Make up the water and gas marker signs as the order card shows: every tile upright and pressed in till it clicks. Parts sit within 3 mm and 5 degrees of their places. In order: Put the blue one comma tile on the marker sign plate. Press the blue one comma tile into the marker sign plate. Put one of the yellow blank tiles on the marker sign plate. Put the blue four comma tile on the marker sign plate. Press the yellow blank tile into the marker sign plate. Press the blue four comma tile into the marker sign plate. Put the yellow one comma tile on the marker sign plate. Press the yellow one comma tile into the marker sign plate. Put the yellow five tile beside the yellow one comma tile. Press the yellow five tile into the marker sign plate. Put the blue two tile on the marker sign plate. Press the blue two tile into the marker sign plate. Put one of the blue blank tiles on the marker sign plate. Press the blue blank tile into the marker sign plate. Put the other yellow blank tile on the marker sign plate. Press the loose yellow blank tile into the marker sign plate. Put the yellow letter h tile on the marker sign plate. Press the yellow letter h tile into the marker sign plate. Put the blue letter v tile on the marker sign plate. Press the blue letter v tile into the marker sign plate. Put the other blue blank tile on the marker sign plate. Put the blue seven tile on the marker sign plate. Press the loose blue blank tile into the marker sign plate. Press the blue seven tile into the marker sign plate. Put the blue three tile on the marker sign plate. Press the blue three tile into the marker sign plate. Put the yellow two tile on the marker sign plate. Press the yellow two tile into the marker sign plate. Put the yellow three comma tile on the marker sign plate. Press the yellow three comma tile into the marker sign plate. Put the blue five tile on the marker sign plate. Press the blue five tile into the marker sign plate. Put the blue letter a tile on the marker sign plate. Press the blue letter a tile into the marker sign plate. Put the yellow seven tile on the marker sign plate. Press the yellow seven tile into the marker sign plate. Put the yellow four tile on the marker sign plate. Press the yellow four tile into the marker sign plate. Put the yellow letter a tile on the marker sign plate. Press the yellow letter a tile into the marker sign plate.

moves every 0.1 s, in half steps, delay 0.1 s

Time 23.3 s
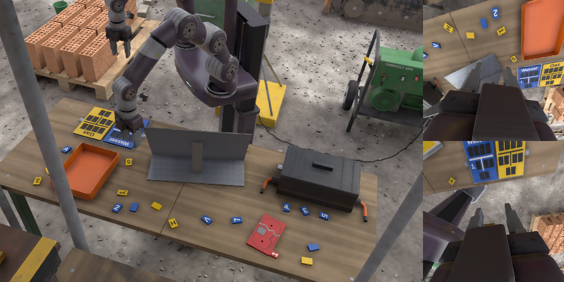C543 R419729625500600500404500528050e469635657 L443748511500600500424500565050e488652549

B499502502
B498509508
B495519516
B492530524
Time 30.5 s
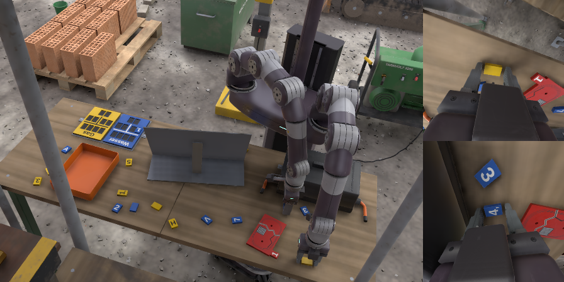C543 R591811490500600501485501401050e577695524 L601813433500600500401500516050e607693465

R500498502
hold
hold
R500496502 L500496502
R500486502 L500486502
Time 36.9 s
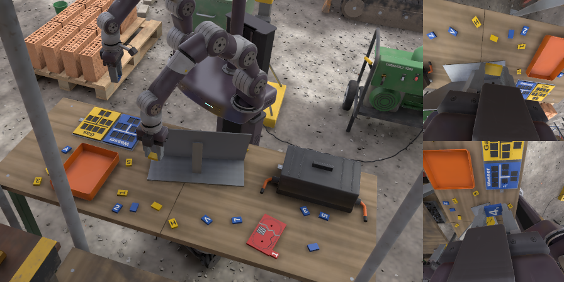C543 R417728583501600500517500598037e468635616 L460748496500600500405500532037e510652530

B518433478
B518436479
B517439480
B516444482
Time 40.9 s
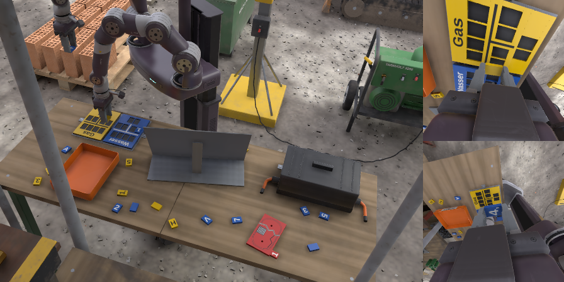C543 R364728631501600500530500595037e416635660 L397804605500600500528500596037e423680602

L501510502
L502502500
hold
hold
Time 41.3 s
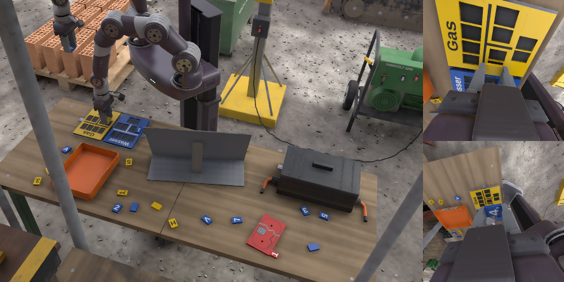C543 R364728631501600500530500595037e416635660 L397806606500600500531500595037e422683602

hold
hold
hold
L502498499500502502500
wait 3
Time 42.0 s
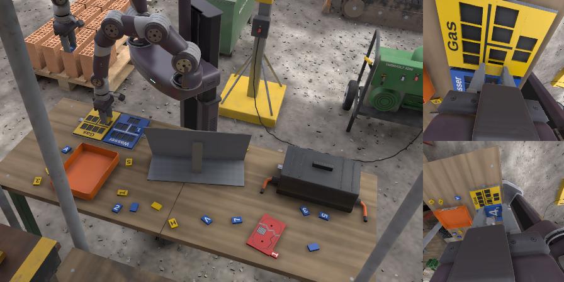C543 R364728631501600500530500595037e416635660 L397806606500600500531500595037e422683602

L505508503
L507516506
L507520506
L503516503
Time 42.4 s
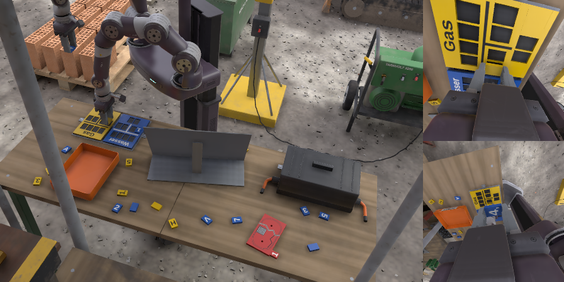C543 R364728631501600500530500595037e416635660 L397808606500600500531500595037e421684603

L502514500
L502510500500500500510
L502506500500500500508
hold
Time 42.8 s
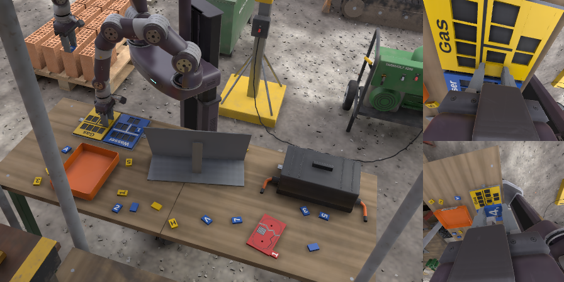C543 R364728631501600500530500595037e416635660 L397811607500600500531500595047e421687603

L502500499
L502498499
L504488499
L504478499
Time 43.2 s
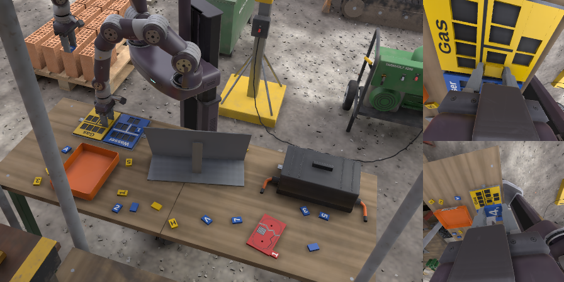C543 R364728631501600500530500595037e416635660 L397811607500600500531500595045e420687603

L504482501
hold
hold
L500500498500500500479
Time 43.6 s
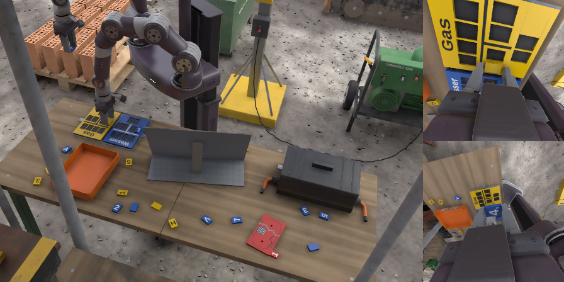C543 R364728631501600500530500595037e416635660 L398808607500600500531500595045e421685603

hold
hold
L504498501
hold
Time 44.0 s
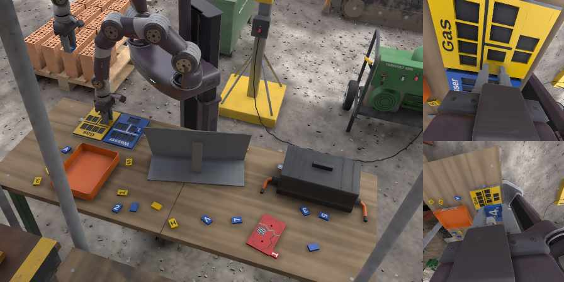C543 R364728631501600500530500595037e416635660 L397809607500600500531500595024e421685603

L502506500
L502516500
L502520499
L502524499
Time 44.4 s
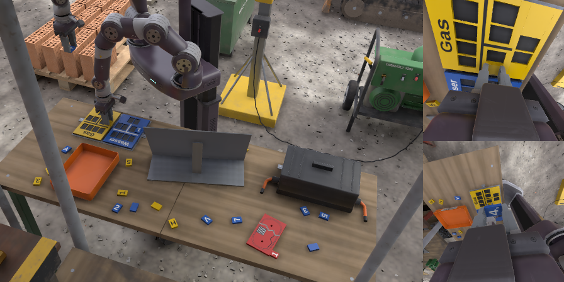C543 R364728631501600500530500595037e416635660 L397810607500600500531500595024e421686603

hold
L502524499
hold
hold
L502512499
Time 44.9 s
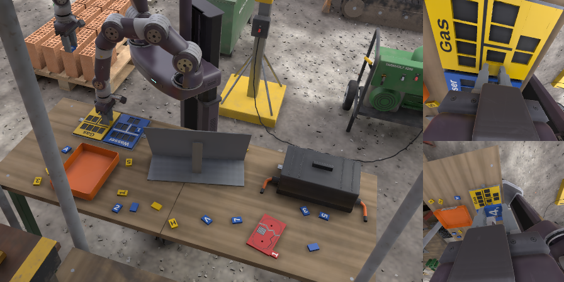C543 R365728631500600500530500595037e415635660 L397810607500600500531500595024e421687603

L503498497
L507486489500502500500
R504498499 L510472478500506500526
R515498496 L516464459500514500500
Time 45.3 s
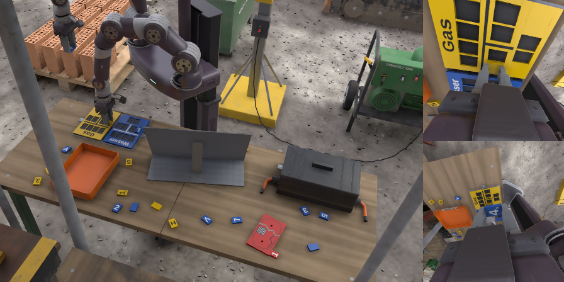C543 R364728631501600500530500595037e416636660 L398808605500600500532500595024e421685603

R527502490 L523464440500522500500
R539520483 L528466418500530500500
R551542477 L532466401500536500500
R562564472 L535468389500540500500
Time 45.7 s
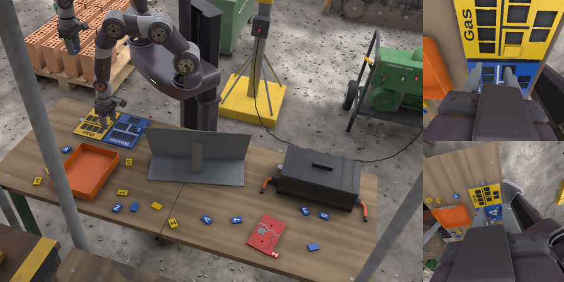C543 R370731628500600500530500595037e417635660 L402801591500600500549500587050e424678593

R571578470 L538470384498542500500
R580590468 L541474382498542500500
R582596466 L543474383498542500500
R585600465498500501500 L543478383498544500500
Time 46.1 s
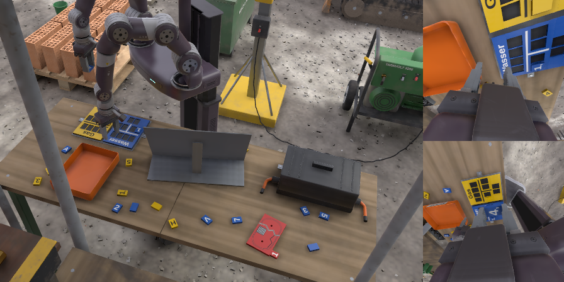C543 R384749621500600501530499595037e416638654 L409795567499600501572500569050e431672576

R585602465 L545484383498544500500
R582602466 L543496383498542500500
R580602468 L539508380498542500500
R582602475 L535516379498542500500
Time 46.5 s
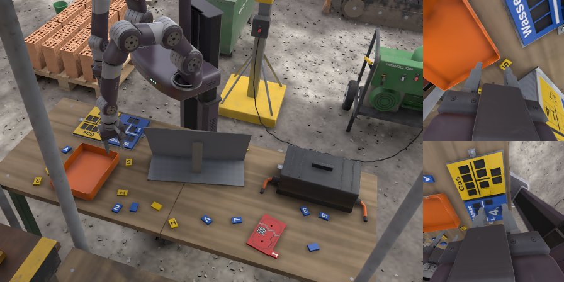C543 R401770614499600501531499595037e414647637 L418793542499600501590500543050e439670560

R587600482 L534522383498542500500
R586592492499502498500 L533526391498544500500
R580584501498502500500 L530528400498542500500
R567572506 L524528417498536500500
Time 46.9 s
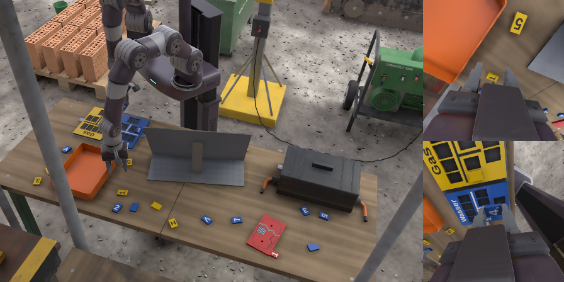C543 R418791610500600501531499595037e420663619 L424798518500600501599500513050e445678544

R552558504 L518526434498530500500
R535544506 L513524456498522501500
R521534505 L509520473498514501500
R510520502 L503514486498508500500
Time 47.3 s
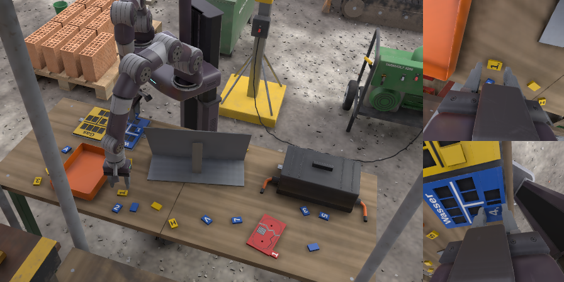C543 R428803610499600500531500595037e429675610 L428804505500600501600500494050e449686535

R503510503 L501508494
hold
hold
R501500502
hold
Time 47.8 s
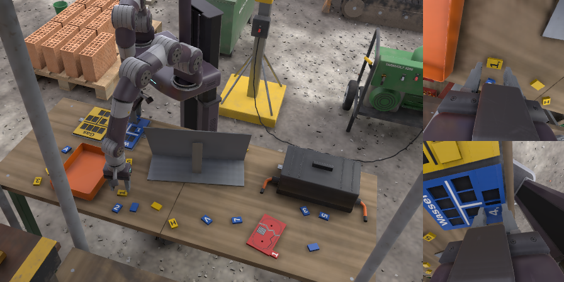C543 R429805610500600500531500595037e430678609 L428806503500600501600500492050e449689534

hold
hold
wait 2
R497498503 L499498506
hold
